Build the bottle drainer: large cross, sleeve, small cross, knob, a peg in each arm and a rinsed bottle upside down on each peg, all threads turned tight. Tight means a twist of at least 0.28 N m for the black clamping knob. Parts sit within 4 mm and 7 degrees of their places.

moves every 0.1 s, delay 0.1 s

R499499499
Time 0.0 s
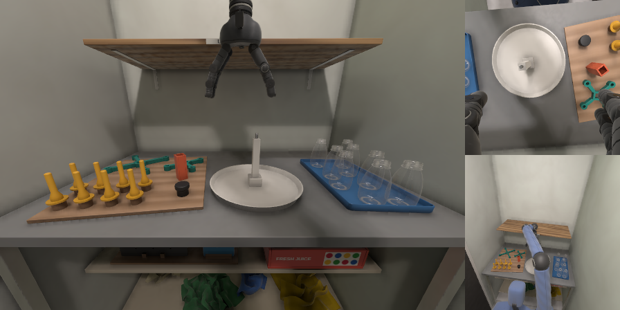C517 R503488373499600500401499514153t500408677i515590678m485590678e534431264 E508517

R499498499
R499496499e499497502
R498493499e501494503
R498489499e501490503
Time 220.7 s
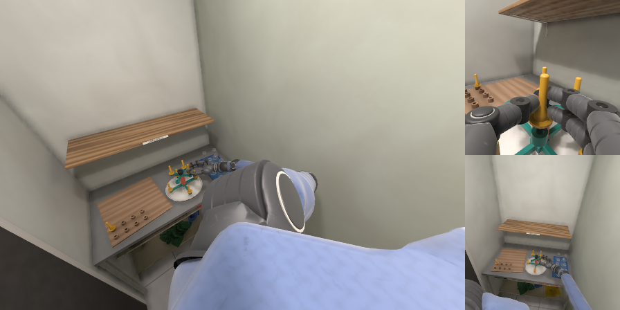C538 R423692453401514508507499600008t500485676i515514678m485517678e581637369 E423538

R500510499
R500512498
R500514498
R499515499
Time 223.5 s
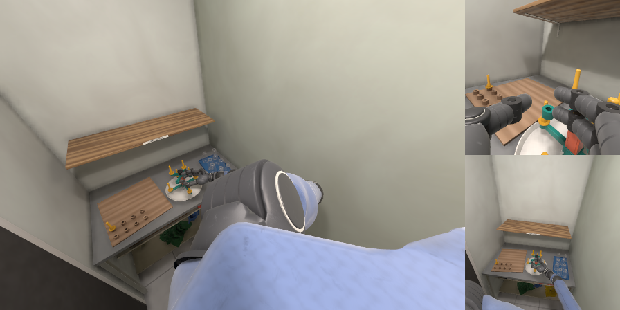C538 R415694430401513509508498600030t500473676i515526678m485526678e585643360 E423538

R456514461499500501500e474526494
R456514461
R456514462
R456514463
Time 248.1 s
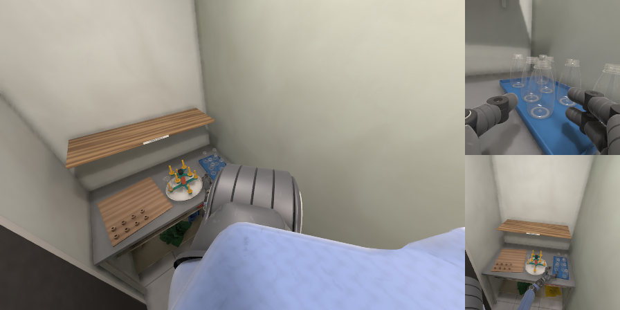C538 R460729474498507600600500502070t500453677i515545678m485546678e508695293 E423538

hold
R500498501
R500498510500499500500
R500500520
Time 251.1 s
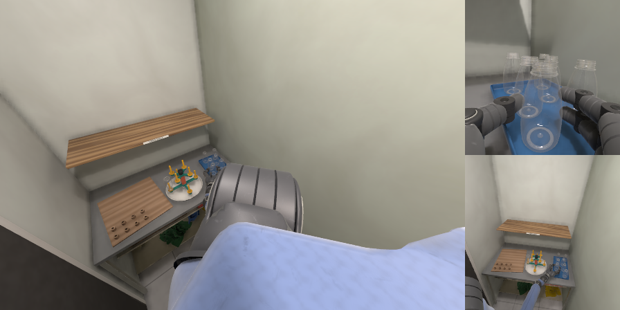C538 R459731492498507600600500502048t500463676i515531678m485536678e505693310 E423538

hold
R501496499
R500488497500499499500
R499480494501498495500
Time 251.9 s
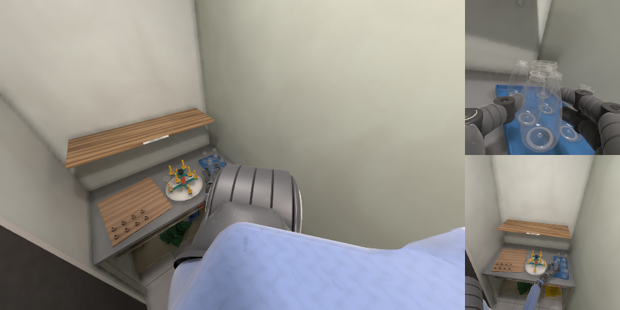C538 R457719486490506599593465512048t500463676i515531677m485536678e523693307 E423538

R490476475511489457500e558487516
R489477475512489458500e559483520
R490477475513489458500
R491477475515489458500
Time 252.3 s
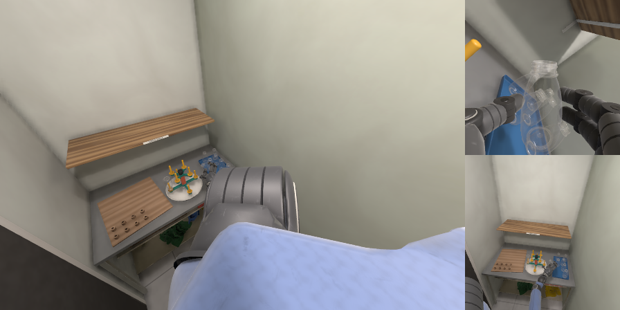C538 R451709475476502597549414514048t500463676i515531677m485536678e548686314 E423538

R491477474517490459500
R490478474518490460500
R489479475520491460500
R489480475521491461500e536469534
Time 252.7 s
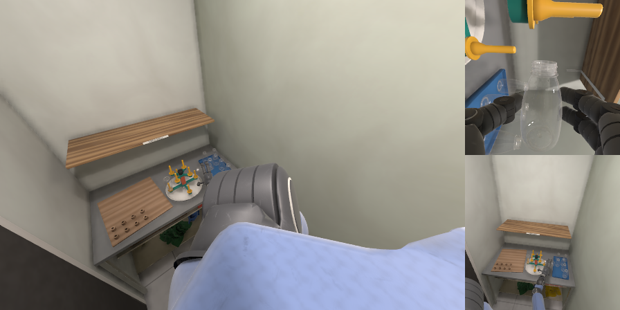C538 R446700465463499593494400497048t500463676i515531677m485536678e563678321 E423538

R489480475522491462500
R488480475524491462500
R486480475526492464500
R485480476527493464500
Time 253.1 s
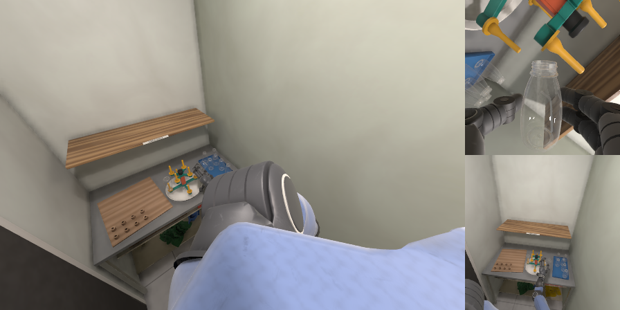C538 R441692454449496586443427463048t500463676i515531677m485536678e578664335 E423538

R485481480526493467500
R484481483525493470500e509469538
R488486487519495478500e505475530
R493491491511497487500e502485517
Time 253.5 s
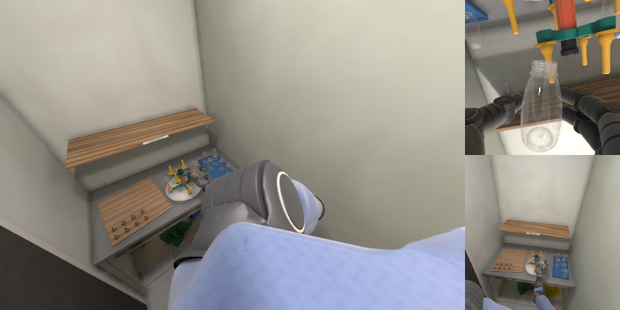C538 R432683444436493577424489436048t500463676i515531677m485536678e585648352 E423538

R498494495506499494500e501493508
hold
hold
hold
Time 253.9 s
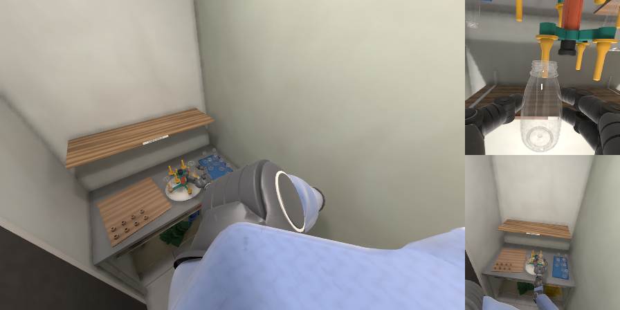C538 R431682442435493575424500435048t500463676i515531677m485536678e585647354 E423538

R498491500
R496481502
R493473506499499500500
R490469511
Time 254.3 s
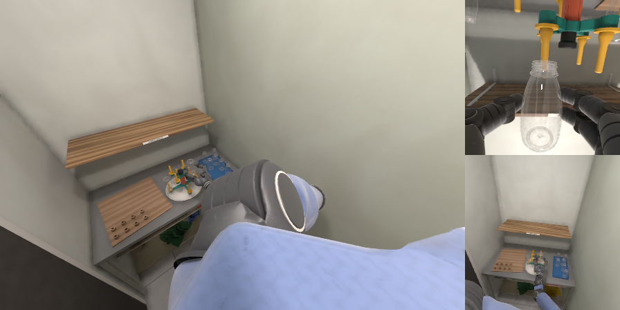C538 R430677443435493575425500434048t500463676i515531677m485536678e586646355 E423538

R484478517499500499500
R480493521
R483512516
R490527508e483513501
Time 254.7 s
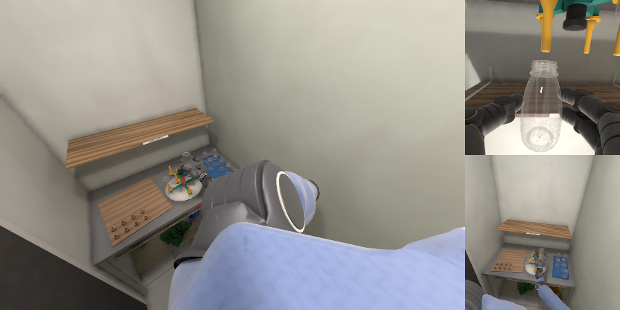C538 R423670452434494575425499434048t500463676i515531677m485536678e582643362 E423538

R497532501e486515496
R500532498e489515493
R500525498t500510498i500495499m500493499e491512494
R500516498e493507496
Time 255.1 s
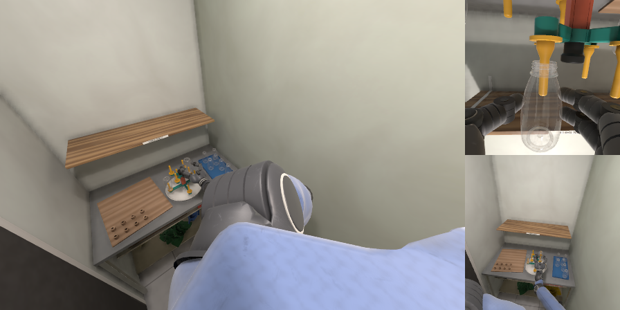C538 R422685453434494575425499434048t500463676i515531677m485536678e576649361 E423538

R501511499
R500507498
R500503498
hold
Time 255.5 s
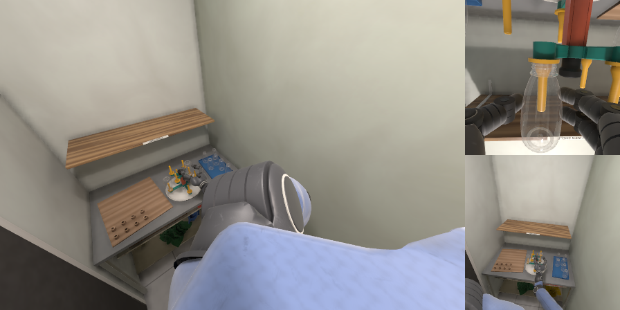C538 R421690453434494575425499434048t500463676i515531678m485536678e574652359 E423538

hold
Rt500505499i500497500m500496500
R501499499t500499500i500499500m500499500
Rt500498500i500501500m500501500
R500498499t500497500i500503500m500503500
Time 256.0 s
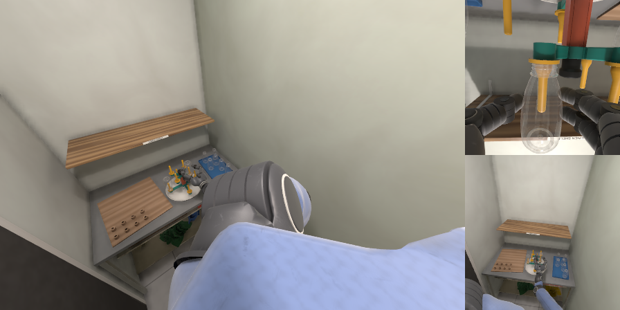C538 R422690453434495575425499434050t500462677i515531678m485537678e574652359 E423538

Rt500497500i500504500m500504500
Rt500493500i500511500m500508500
Rt500491500i500514500m500509500
hold
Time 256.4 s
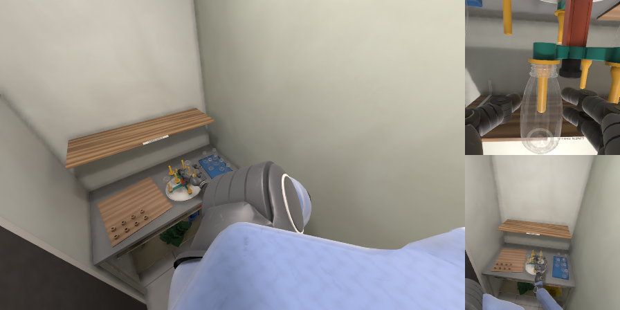C538 R421690453434495575425499434062t500456677i515539678m485543678e574652359 E423538

R499497499498502495500
R498496499495504490500m500501500
R498493499490508486500e502504494
R498490498485512483500e494524474
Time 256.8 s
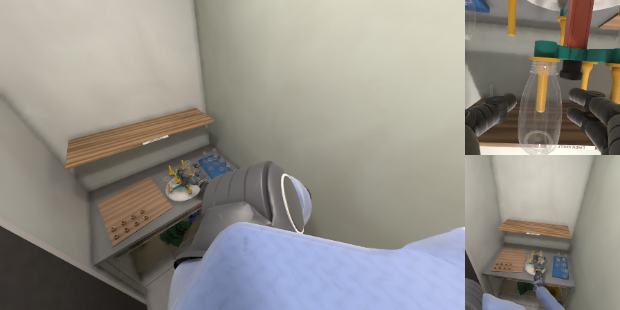C538 R421690453438505578422504438074t500451677i515547678m485547678e575650361 E423538

R500488495481514484500e481539462
R502487494479515488500e464547459
R502488495478516491500e454541472
R501488496477516492500e450527494
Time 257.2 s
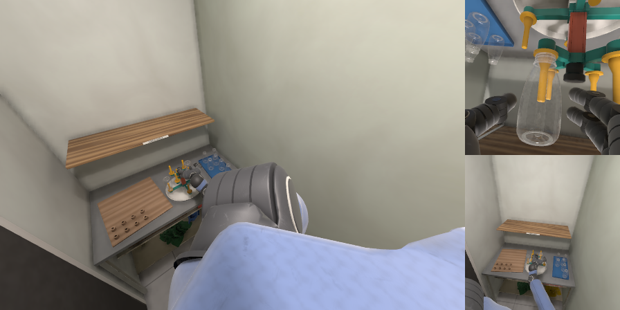C538 R422686452463544582410504457074t500451677i515547678m485547678e561670344 E423538

R500487499478514493500e447523498
R500486501481509494500e439530484
R500485502484505496500e429534471
R500485501485504496500
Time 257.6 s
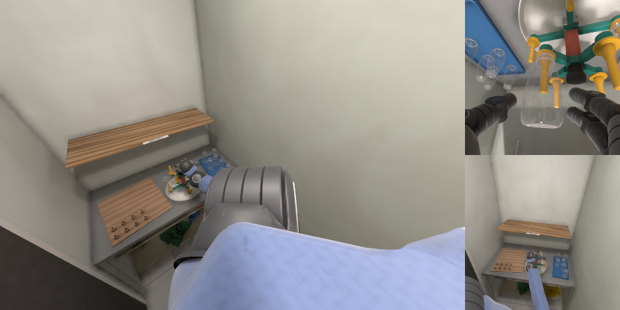C538 R422682451478567571405502469074t500451677i515547678m485547678e545677341 E423538

R499485502485503496500
R499486504486501497500
R499489504490500498500
R500494502495500498500
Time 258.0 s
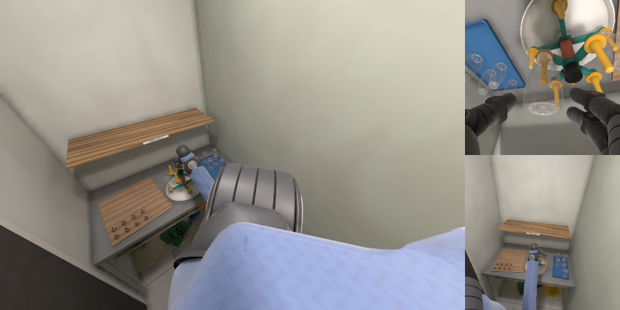C538 R422677452482581555404499471074t500451677i515547678m485547678e511688331 E423538

R501497501499500499500
hold
hold
Rt500505500i500495500m500495500
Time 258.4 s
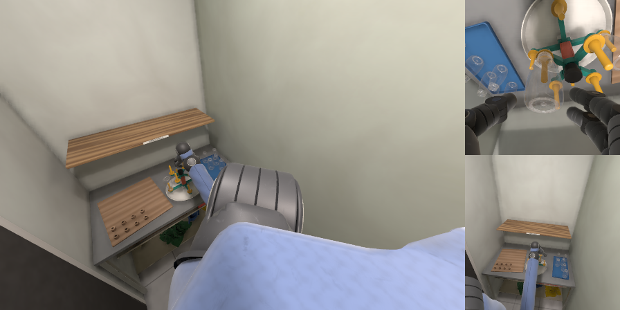C538 R422677453483583553404500470074t500451677i515547678m485547678e505688331 E423538

hold
Rt500505500i500495500m500495500
Rt500505500i500495500m500495500
Rt500505500i500495500m500495500
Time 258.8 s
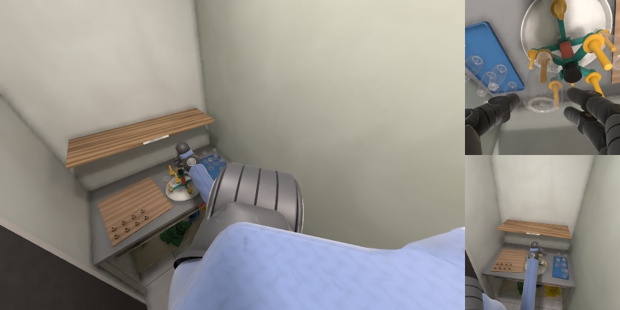C538 R422677453484583553404500470064t500456677i515543678m485542678e505687331 E423538

Rt500505500i500495500m500495500
Rt500505500i500495500m500495500
Rt500505500i500495500m500494500
Rt500500499i500499500m500494500
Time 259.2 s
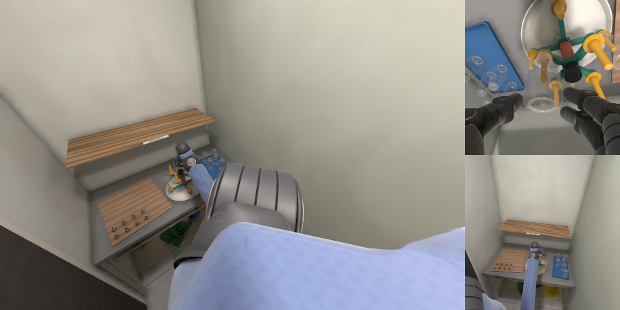C538 R422677453483583553404500470052t500462677i515538678m485536678e505687331 E423538

Rt500499500m500494500
Rm500494500
Rm500494500
Rt500503499i500498499m500499499
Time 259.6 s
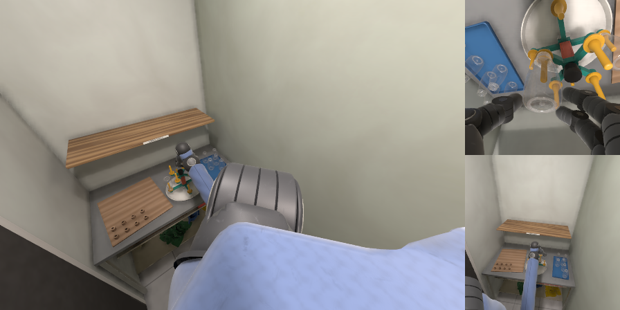C538 R422677453483583553404500470051t500460677i515537678m485530679e505687331 E423538

Rt500507499i500495499m500498499
Rt500510498i500493499m500495498
Rm500494498
Rt500509498i500492498m500493498
Ri500492499
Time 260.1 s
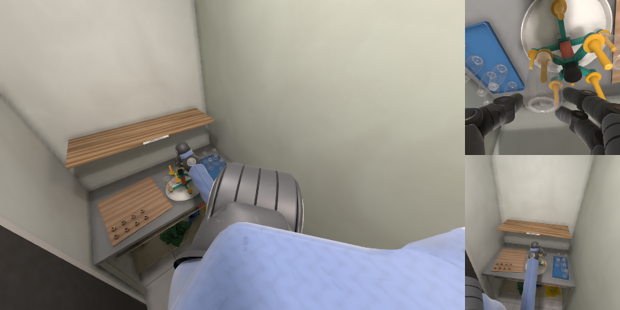C538 R422677453483583553404500470047t500463676i515536678m485529678e505687331 E423538

R501497499m500494499
R501489499
R501478498
R501469498
R501462499
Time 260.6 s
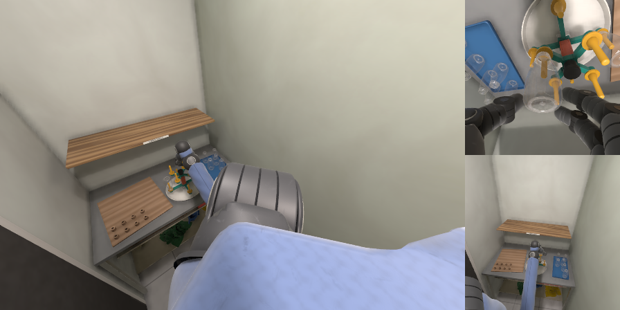C538 R422673453483583553404500470047t500463676i515536678m485529678e504687332 E423538

R501461500
R498464501
R487478508500502500500
R475493515500504500500
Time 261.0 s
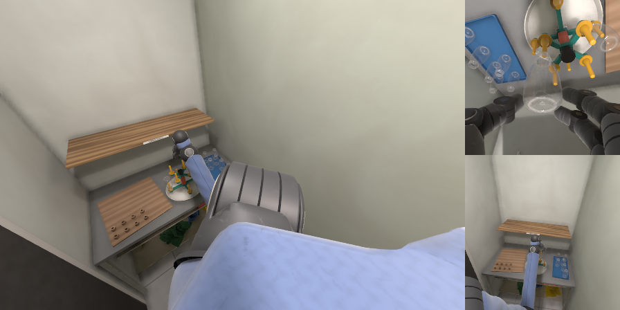C538 R422657453483583553405500470047t500463676i515536678m485528678e497684339 E423538

R468508516500511500500
R466518514499518501500
R464524515499523502500
R459529519499527504500
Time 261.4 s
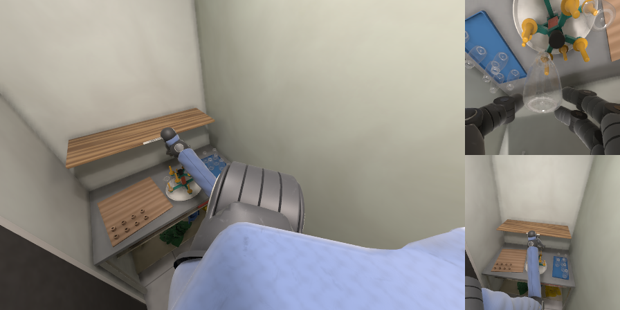C538 R407661461495583555400500492047t500463676i515536678m485528678e503670365 E423538

R460531521499529503500
R466531521499529502500
R473529520499527501500
R484524516499520500500
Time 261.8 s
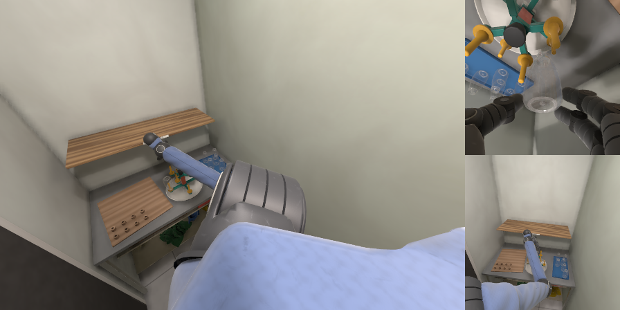C538 R392675471518583552406498535047t500463676i515536678m485528678e490653382 E423538

R493517512500514499500
R499509505500507499500
hold
hold
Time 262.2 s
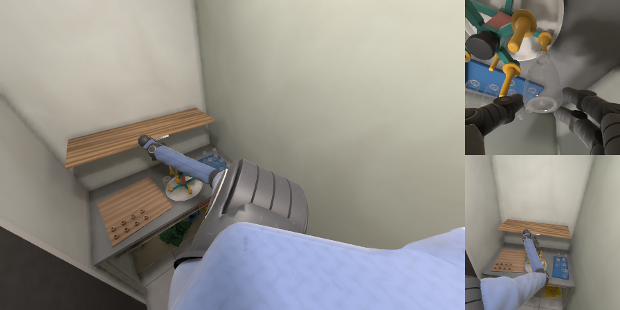C538 R389683475529583547414501552047t500463676i515536678m485528678e484649384 E423538

hold
hold
hold
R500507498501500502500
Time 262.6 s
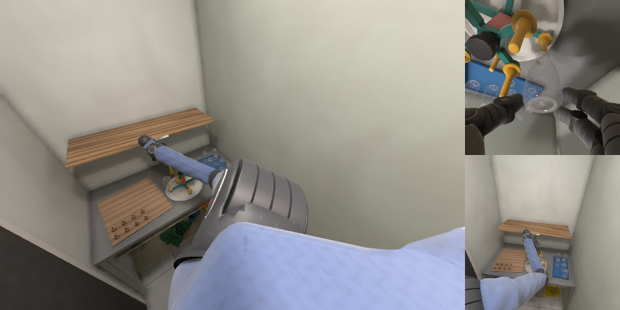C538 R389683475529583547414500551047t500463676i515536678m485528678e483650384 E423538

R500518497502500503500
R501529497
R501533498
R501528498
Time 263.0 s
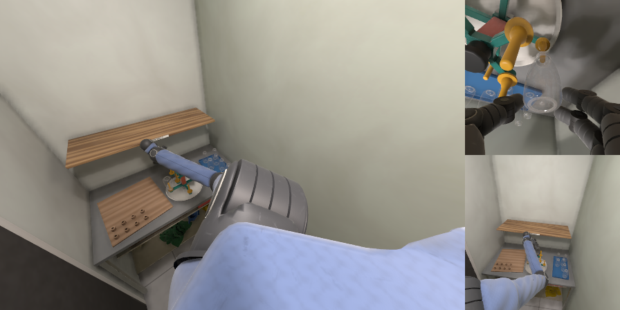C538 R389691475527583549414497552047t500463676i515536678m485528678e484653382 E423538

R500518499
R500512499
R501508498
hold
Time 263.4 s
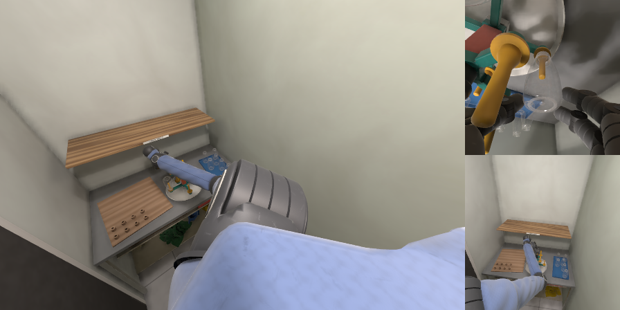C538 R389702475527583549414498551047t500463676i515536678m485528678e484655379 E423538

R501498499
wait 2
Rt500506499i500494499m500497500
Rt500502500i500498500m500499500
R501497499t500499500i500501500m500501500
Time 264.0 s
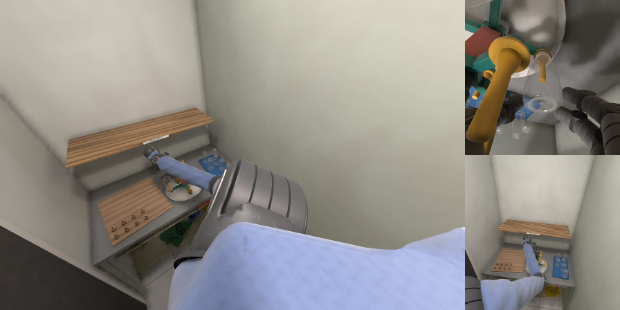C538 R389702475527583549414497551047t500463676i515536678m485529678e484655379 E423538

Rt500498500i500502500m500502500
Rt500497500i500503500m500503500
Rt500496500i500504500m500504500
R500497498t500491500i500508500m500515500
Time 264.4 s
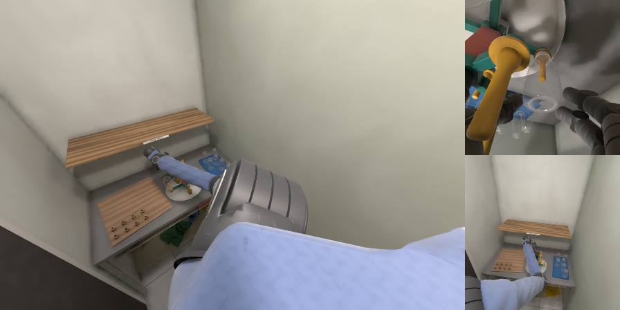C538 R389702475527583549414497551053t500460676i515539678m485531678e484655379 E423538

R499494496t500494500
R498488493t500496500
R498481490501501501500
R504469489506503506500
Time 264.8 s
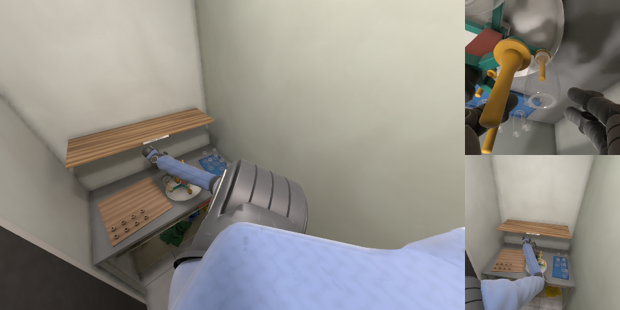C538 R388699473526583549414497552069t500453676i515545678m485545678e484655379 E423538

R513459490510505512500
R523455494513508517500
R530458498515510519500
R538469498514511521500e553491510
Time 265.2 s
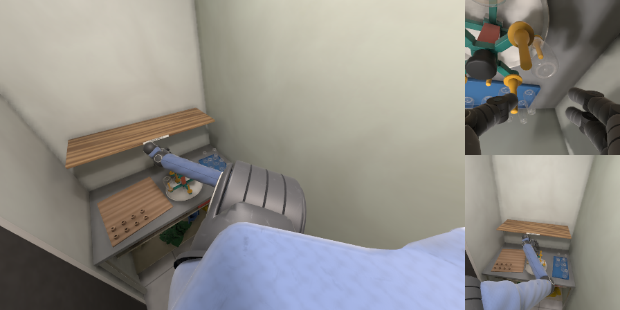C538 R394682470515578561423471556070t500453676i515546678m485545678e498654383 E423538

R542482496512512522500e552493504
R546492494511513523500e549501494
R548498493510514523500
R550504491509514523500e546526464
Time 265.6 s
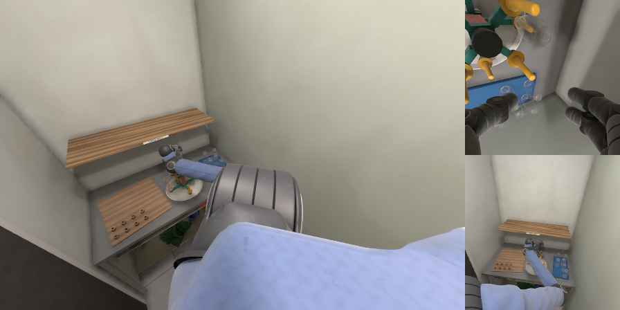C538 R411675469501569572449438560070t500453676i515546678m485545678e522652384 E423538

R551507491509514524500e548535448
R552511491508513524500e548536437
R552514492508513523500e548530435
R553518492508512524500e551520438
